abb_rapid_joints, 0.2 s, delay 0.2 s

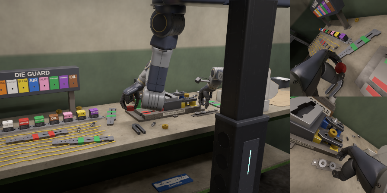R joints 46 -25 -28 111 -8 -51 -6, 371 -233 57, 0 0 -100, 97 -26 0, 41, tips 15 19 124, 24 75 125, 6 75 126, -10 41 66, -21 39 59. L joints 25 12 -52 94 -29 -103 88, 430 208 90, 0 1 -100, -37 -93 -1, 32, tips 15 -23 124, 24 -70 125, 7 -70 125, -10 -43 56, -22 -42 51. Torso joints 746. Base. Camera -778 743 518, 86 -44 -27, -46 -89 1
T_ROB_R: MoveAbsJ [45.7,-25.0,-28.1,110.9,-7.6,-51.5,-5.9], vmax, fine, tool0;
T_ROB_R: g_MoveTo 41.2;
T_ROB_R: Set_thumb [15.1,18.7,124.2];
T_ROB_R: Set_index [24.1,75.0,125.2];
T_ROB_R: Set_middle [6.0,74.7,125.6];
T_ROB_R: Set_ring [-10.2,40.5,66.0];
T_ROB_R: Set_little [-21.3,39.4,59.3];
T_ROB_L: MoveAbsJ [25.0,12.1,-52.1,93.6,-28.8,-103.0,88.4], vmax, fine, tool0;
T_ROB_L: g_MoveTo 32.4;
T_ROB_L: Set_thumb [15.5,-22.6,123.9];
T_ROB_L: Set_index [24.2,-70.1,125.0];
T_ROB_L: Set_middle [6.5,-70.0,125.1];
T_ROB_L: Set_ring [-10.0,-43.3,55.5];
T_ROB_L: Set_little [-21.9,-41.6,50.5];
Set_torso [746.4];
Set_base [0.0,0.0,0.0];

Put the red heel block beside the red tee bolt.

T_ROB_R: MoveAbsJ [45.7,-25.1,-28.0,110.9,-7.6,-51.4,-6.0], vmax, fine, tool0;
T_ROB_R: g_MoveTo 41.7;
T_ROB_R: Set_thumb [15.3,18.8,124.3];
T_ROB_R: Set_index [24.0,75.3,125.2];
T_ROB_R: Set_middle [6.0,75.2,125.6];
T_ROB_R: Set_ring [-10.2,40.5,66.1];
T_ROB_R: Set_little [-21.6,39.4,58.6];
T_ROB_L: MoveAbsJ [5.7,23.7,-51.8,83.5,-18.3,-107.3,99.3], vmax, fine, tool0;
T_ROB_L: g_MoveTo 17.5;
T_ROB_L: Set_thumb [17.2,-42.4,118.6];
T_ROB_L: Set_index [22.8,-60.2,122.8];
T_ROB_L: Set_middle [6.2,-60.0,121.9];
T_ROB_L: Set_ring [-10.4,-42.7,55.6];
T_ROB_L: Set_little [-21.5,-41.6,50.5];
